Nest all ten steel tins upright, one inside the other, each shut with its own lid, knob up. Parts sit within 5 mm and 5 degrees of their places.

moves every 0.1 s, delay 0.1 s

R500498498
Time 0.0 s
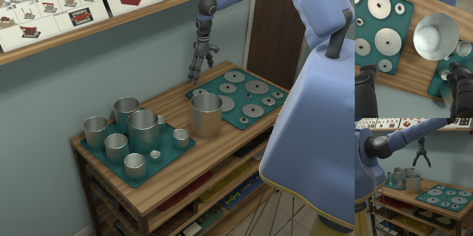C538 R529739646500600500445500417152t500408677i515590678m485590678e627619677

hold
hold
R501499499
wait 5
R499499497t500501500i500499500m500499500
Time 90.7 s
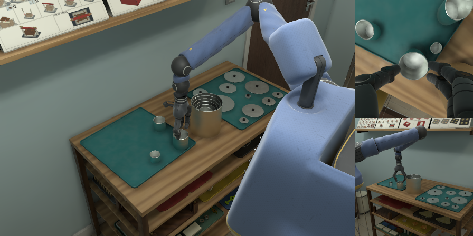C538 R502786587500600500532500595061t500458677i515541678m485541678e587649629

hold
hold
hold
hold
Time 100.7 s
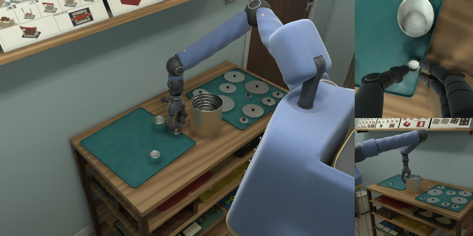C538 R496796606500600500555500583021t500478677i515521678m485521678e587656630

R500499499
R500499499
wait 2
R501504498
R502509498
R502510498
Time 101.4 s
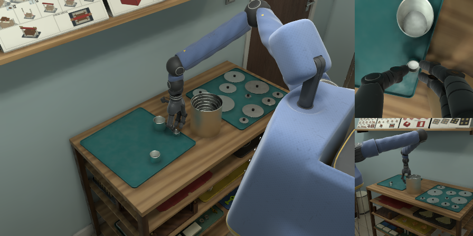C538 R496797606500600500555500583021t500478677i515521678m485521678e587656631

R500507498
R500503498
hold
R501500499
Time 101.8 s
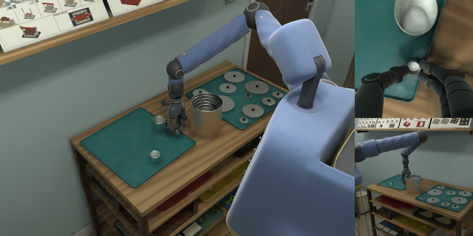C538 R497800606500600500555500583020t500478676i515521678m485521678e586659631

hold
Rt500504500i500496500m500496500
Ri500495500m500495500
Rt500504500
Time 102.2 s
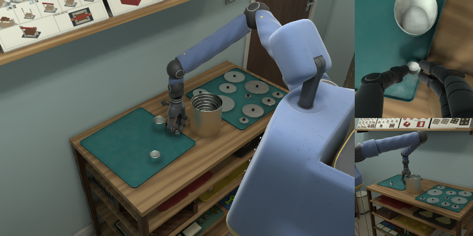C538 R497800606500600500555500583019t500479676i515520678m485520678e586659631

Rt500505500i500501500m500495500
R501500499i500501500m500495500
Rt500504501m500499500
Rt500501500i500498500m500498499
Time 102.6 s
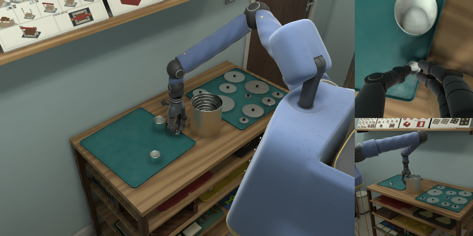C538 R497800606500600500555500583012t500483676i515519678m485516679e586659631

Rt500503499i500496499m500496498
Rt500504497i500495498m500494497
Rm500494498
Rt500505498
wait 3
R500493498t500512495i500490497m500489496
R499486497t500522489i500482493m500481492
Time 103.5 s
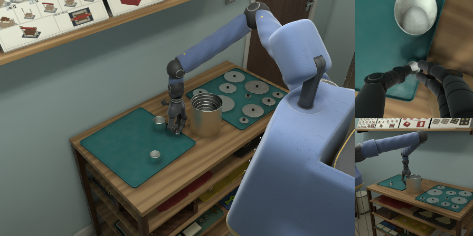C538 R497800606500600500556500583011t500483676i515517678m485516678e586659631

R495479489500502500500t500530484i500477489m500475488
R490476478500505500500
R484476467501509500500t500528485i500478490m500477489
R480478460500512500500t500523489i500482493m500481492e474491491
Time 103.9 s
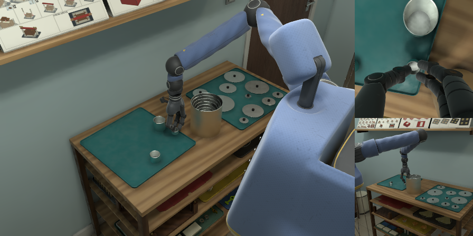C538 R495793602500600500558500581011t500483676i515517678m485516678e585655630

R477479456500515499500
R477480455500516499500t500526487i500480491m500479490
R476482454500517500500t500529485i500478490m500476489
R477484455500517500500t500530484i500476489m500475488
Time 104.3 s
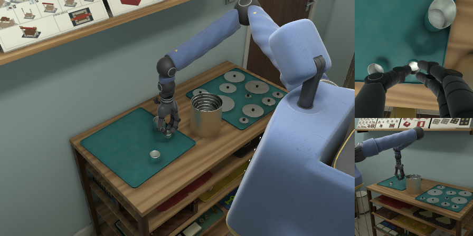C538 R485785585500600500574500568011t500483676i515517678m485516678e573651626

R477488455499515500500e467499486
R479492458499513500500e466500484
R483500465500510500500
R488507474500506500500
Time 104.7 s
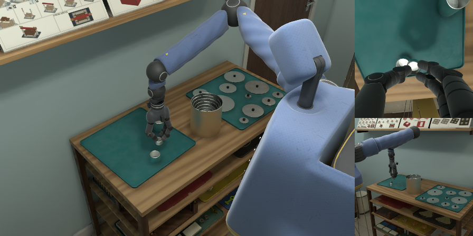C538 R475780567500600500587500550011t500483676i515517678m485516678e558650619

R494513486500503500500t500528485i500478490m500477489
R498513495t500523489i500482493m500481492
R500509499t500521490i500483493m500482492
hold
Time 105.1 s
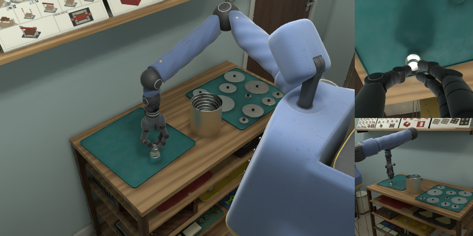C538 R472784560500600501590499544011t500483676i515517678m485516678e551654617

hold
hold
hold
R499502500
R498507501
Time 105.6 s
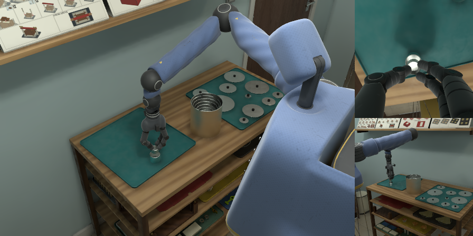C538 R471785560500600500590500544011t500483676i515517678m485516678e551655617

R499509500
R500508499
R500509498
R500510498
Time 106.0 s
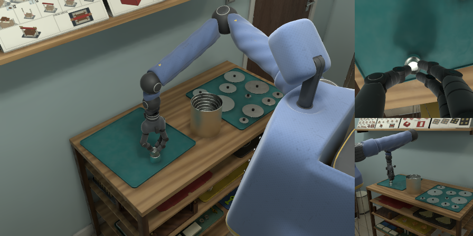C538 R471789561500600500590500544011t500483676i515517678m485516678e550657617

R500510498
R500508498
R500504499
hold
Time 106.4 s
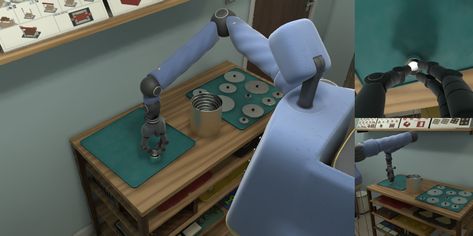C538 R471794561500600500590500544011t500483676i515517678m485516678e549660617

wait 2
Rt500519491i500485494m500484493
Rt500509496i500493497m500493497
Rt500498499i500502499m500503499
Rt500494500i500505500m500506500
Rt500493500i500506500m500507500
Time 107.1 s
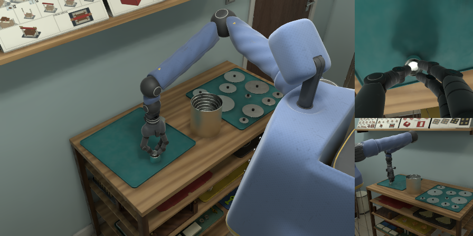C538 R471794561500600500590500544012t500483676i515517677m485516678e549661617

Rt500494501i500504501
Rt500498500m500502500
hold
R500497498
R500494498t500500501
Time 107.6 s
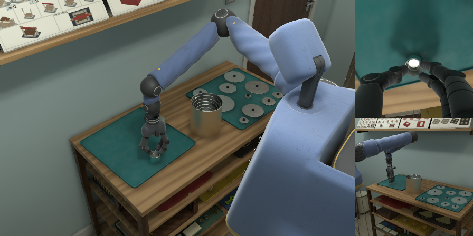C538 R471794561500600500590500544023t500477676i515522678m485522678e549661617

R500491498
R501487499
R501488499e504492501
R500493499
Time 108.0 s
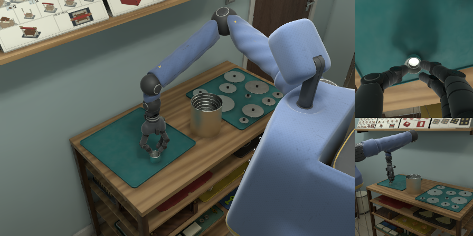C538 R471791561500600500590500544023t500476677i515522678m485522678e550659617

hold
hold
hold
R501487499t500503499i500498499m500499500
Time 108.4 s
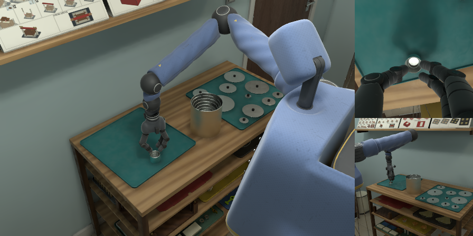C538 R471789561500600500590500544023t500476677i515522678m485522678e550657617

R502474501t500509497i500493498m500494498
R505458507499500500500t500503499i500498500m500499500
R510450514t500508497i500493498m500494498e526471507
R516448525500501500500t500498501i500500501m500500501e536468510
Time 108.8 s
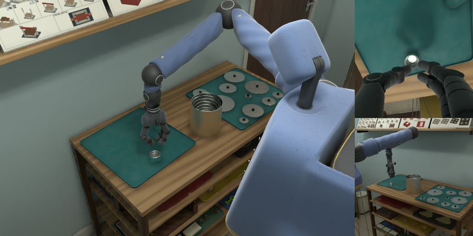C538 R473777563500600500590500544015t500482675i515519677m485519677e554652618

R522453534500502499500t500502500i500498500m500498500
R527462543499502499500t500496502i500502501m500501501
R531471548498502499500
R534480550499502498500e552495515
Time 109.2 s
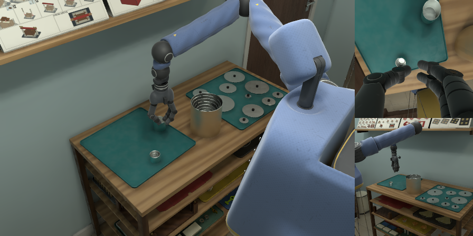C538 R482759579500600498591501542013t500482676i515517678m485518677e572640623

R536486551499502498500e550497512
R537492550499502498500e549501511
R539495550499503499500e550505510
R540498548499503499500e549508509
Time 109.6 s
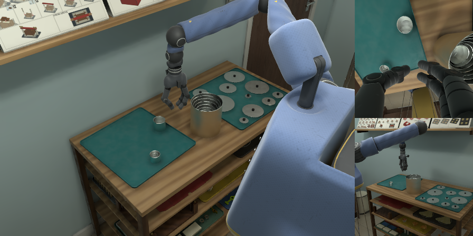C538 R498755600501600496592501539015t500480676i515518678m485518678e595639628

R541500549499503499500e548510507
R542501548499503499500e546511505
R543501547499503499500e544510503
R543501546499503499500
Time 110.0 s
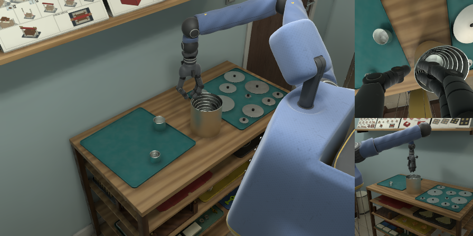C538 R516755621502600493594501535015t500480676i515518678m485518678e617642631

R544501545499503498500
R546502544499503498500
R547501543499503499500e537510498
R548501543499503499500e536510497
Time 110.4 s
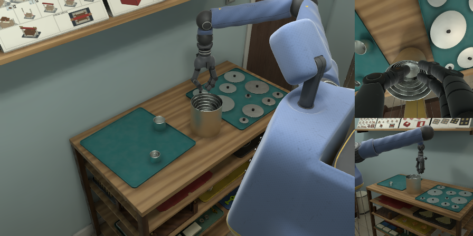C538 R536757640503599490595501531015t500480676i515518678m485518678e635647631

R548500542499503499500e533509496
R549502540499503499500
R549502539500503499500
R550505538500503498500e524506495
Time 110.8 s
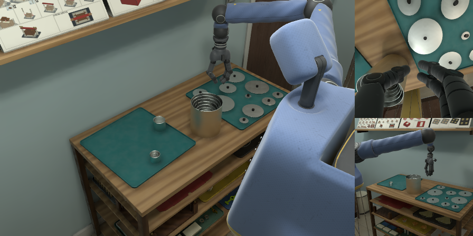C538 R557758658502599487596501527015t500480676i515518678m485518678e651651629

R551507537499503498500e519501495
R551510536499502499500e518502495
R551514534500502499500e517508496
R550520532500502499500e512511498
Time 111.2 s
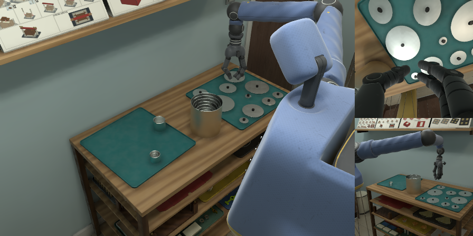C538 R578762674503599484597501523015t500480676i515518678m485518678e662653626

R548527530500502499500
R543536526500502499500
R537543522
R526549515
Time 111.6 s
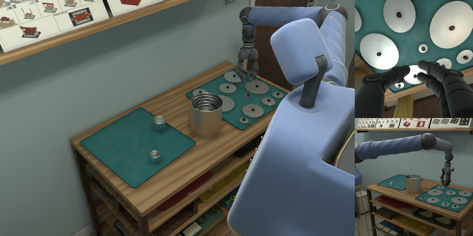C538 R596773685503598482598501520015t500480676i515518678m485518678e668659625

R515550508501500499500
R507540502
R502527500e492513504
R500512498e497510502
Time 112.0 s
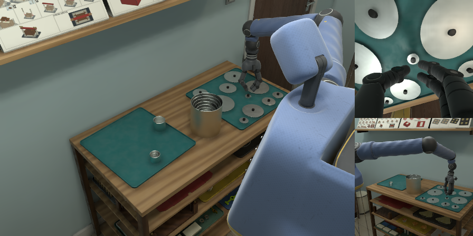C538 R604795690504598482598500520015t500480676i515518678m485518678e665665627

hold
R499498498
hold
hold
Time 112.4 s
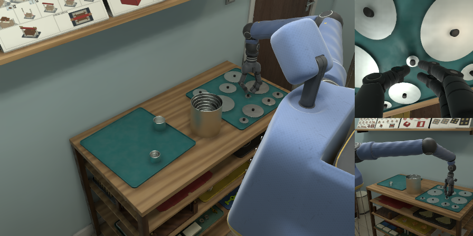C538 R605797689504598483598500520015t500480676i515518678m485518678e666668627

hold
hold
R499497498
hold
hold
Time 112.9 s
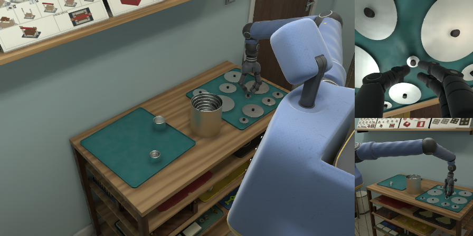C538 R604797689504598483598500520015t500480676i515518678m485518678e666668627

hold
R501504497t500504500i500496500m500496500
R502508495e500510501
R502508495t500505500i500496500m500496500
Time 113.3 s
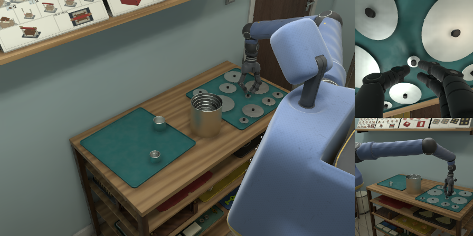C538 R604798689504598483598500520014t500481676i515518678m485518678e665668627

R501505497t500504500i500496500m500496500
Rt500504500i500496500m500496500
R500499499t500504500i500496500m500496500
Rt500504500i500496500m500496500
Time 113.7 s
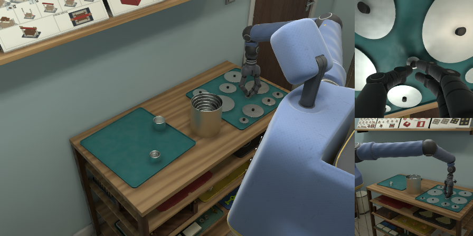C538 R604801688504598483598500520004t500487676i515512678m485513678e666670627

Rt500504500i500496500m500496500
Rt500501500i500499500m500500501
Rt500503499i500498499m500498499
Rt500507497i500495498m500495498
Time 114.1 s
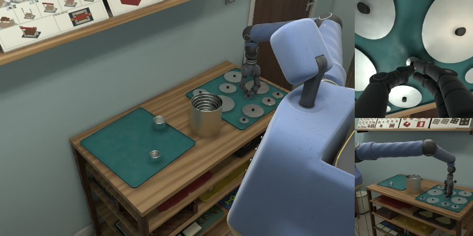C538 R604801688504598483598500520000t500491676i515509678m485509678e666670627

Rt500509496i500493497m500493497
hold
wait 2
R501498498
hold
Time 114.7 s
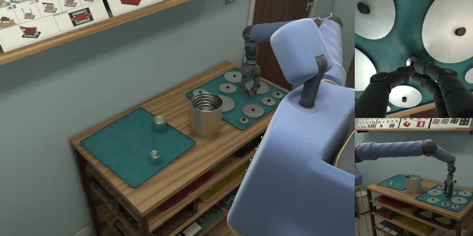C538 R604801688504598483598500520000t500492676i515509678m485505676e666670627

hold
hold
R498490498t500509496i500492497m500495498
R493483498t500510496i500491497
R476480497t500510495i500491496
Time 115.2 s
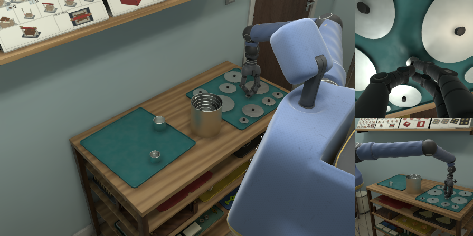C538 R604800688504598483598500520000t500492676i515509678m485505676e666670627

R459482496
R444485494500500500500
R438488492
R435489490
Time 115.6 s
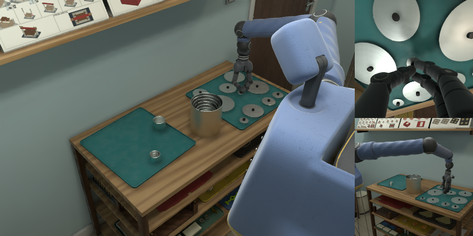C538 R589793688504598483598500520000t500493676i515510678m485505676e657667630

R437491487
R437491484
R438492480e451497506
R438492477e452495504
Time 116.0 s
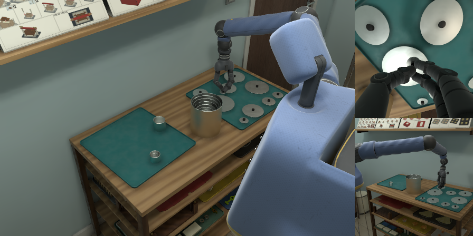C538 R562790684504598483598500520000t500493675i515510678m485505676e638665634

R440493475
R441494471
R443494468
R446493463
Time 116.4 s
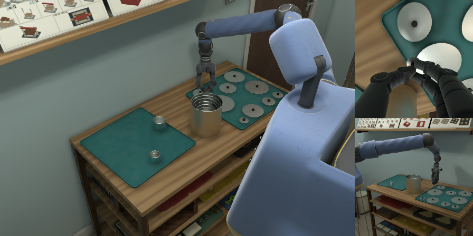C538 R536787674504598483598500520000t500493675i515510678m485505676e620663635

R449493460
R452494456e465499497
R455493453
R459492448
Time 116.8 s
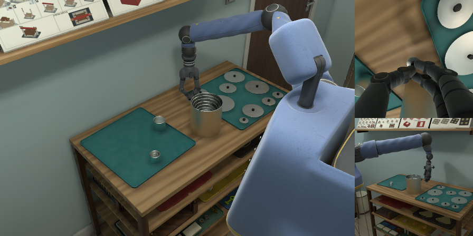C538 R516786660504599483598500520000t500493675i515510678m485505676e605662634

R463494445
R467494443
R471493441e477500496
R475493439e479499496
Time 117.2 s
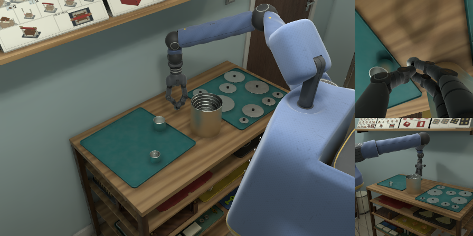C538 R496783636504599484598500520000t500493675i515510678m485505676e595662633

R478493437e480501496
R482495435e481502496
R486495435
R489495435
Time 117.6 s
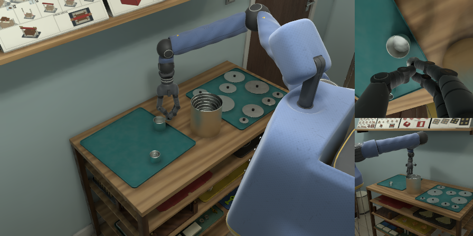C538 R487781610503599484598500520000t500493675i515510678m485505676e586661631

R492497434
R495499433
R497501434e478506494
R499505438e477506493
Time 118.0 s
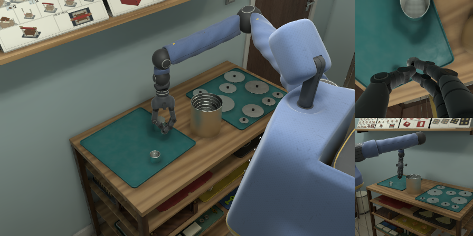C538 R482781583503599484598500520000t500493675i515510678m485505676e577662629

R500510447
R500515465498500500500
R500516484
R501511495
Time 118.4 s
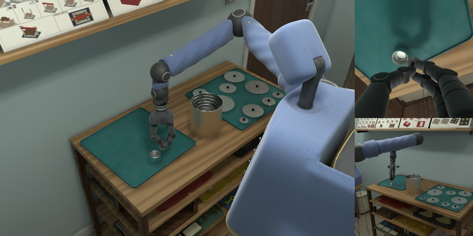C538 R482785562503599484598500520000t500493675i515510678m485505676e568666626

hold
hold
R500498499
R498499499
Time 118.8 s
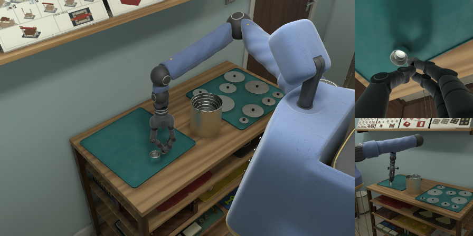C538 R482788561503598483598500520000t500493675i515510678m485505676e567668626

R491499498
R482500497
R476501496
R477502496
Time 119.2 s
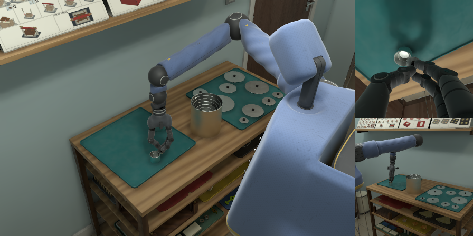C538 R478788561503598483598500520000t500493675i515510678m485505676e564668625

R486506497501500500500
R495511498
R500511499
R501508500
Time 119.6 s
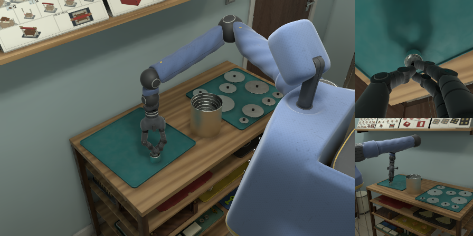C538 R471792560504598483598500520000t500493675i515510678m485505676e558670622

R500506500
R500504499
R500502498
hold
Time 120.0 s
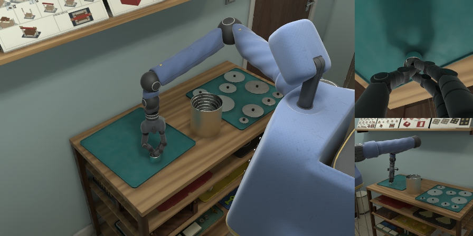C538 R471795560503599483598500520000t500493675i515509678m485505676e558673622

hold
hold
hold
hold
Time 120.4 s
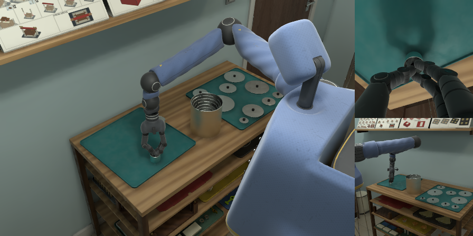C538 R471795560503599483598500520000t500493675i515509678m485505676e557673622

R501499499
hold
hold
R500499499
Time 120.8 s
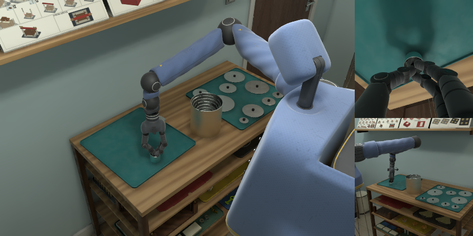C538 R472795560503599483598500520000t500493676i515509678m485505676e558673622

hold
hold
R500496498
R500493498e500495500
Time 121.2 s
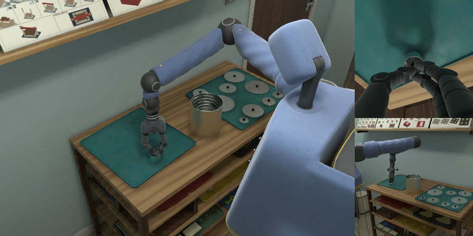C538 R471795560503599483598500520000t500493676i515509678m485505676e558673622

R500494498
R500498498
R500503498
R500504499
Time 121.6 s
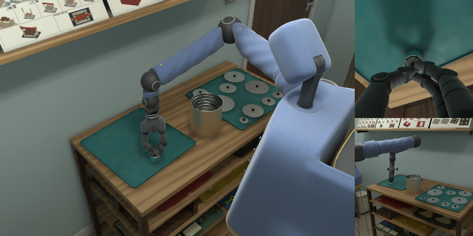C538 R471794560503599483598500520000t500493675i515509678m485505676e557671622

hold
hold
hold
hold
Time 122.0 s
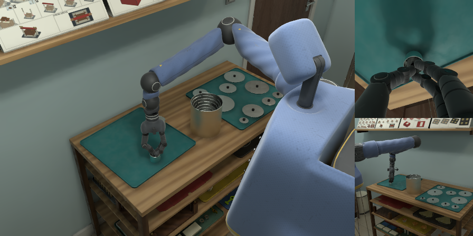C538 R471795560503599483598500520000t500493675i515509678m485505676e557672622

hold
hold
Rt500498498i500502499
Rt500497498i500503499
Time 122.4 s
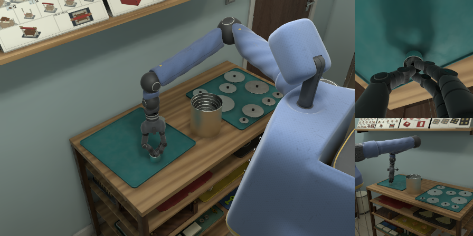C538 R471795560503599483598500520000t500493675i515509678m485505676e557672622

Ri500504500
Rt500501500i500502501
Ri500500501
Rt500503500i500498501
